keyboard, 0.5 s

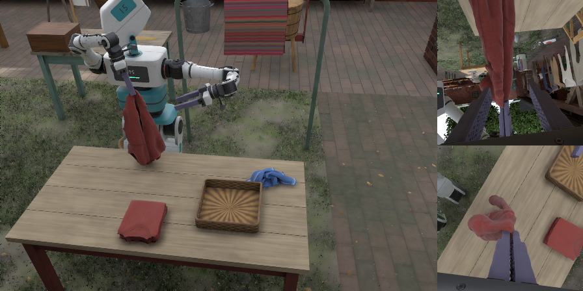R -435 854 1569, 24 97 -9, 23 -15 -96, 3. L -217 899 1529, -94 33 2, -2 0 -100, 63. Base. Camera 2106, -2 60 80, 100 3 0

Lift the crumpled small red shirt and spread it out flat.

R> d5 f4 w2 i5 e15 z2 L> a10 r15 w3 e1 j1 x4
